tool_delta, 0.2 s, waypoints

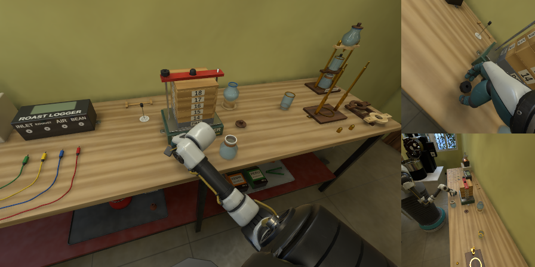R -48 581 466, 0 100 0, -56 0 83, 48, tips 15 16 125, 24 78 125, 7 78 125, -10 40 66, -22 39 60. Base. Head -42 40. Camera 602, 4 69 72, 100 -6 0

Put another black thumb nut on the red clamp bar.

R500501500500500500490t500506500i500495500m500495500r500500500l500500500 B500500500
